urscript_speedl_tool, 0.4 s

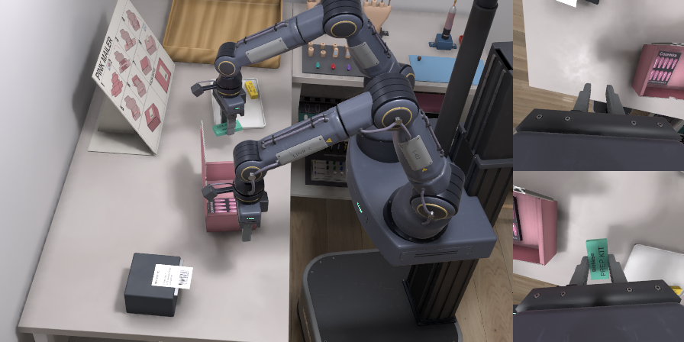R -9 1297 1470, 0 100 0, -41 0 91, 33. L 43 1257 1065, 0 100 0, -13 0 99, 26. Base. Camera 1393, 4 71 71, 100 -5 0

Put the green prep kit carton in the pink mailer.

speedl(in_tool([0.083, -0.223, 0.001, 0.00, -0.01, 0.61]), a=5) # right
rq_move(184) # right
speedl(in_tool([0.000, 0.000, 0.000, 0.00, 0.00, 0.00]), a=5) # left
rq_move(194) # left
set_base([0.000, 0.000, 0.000])
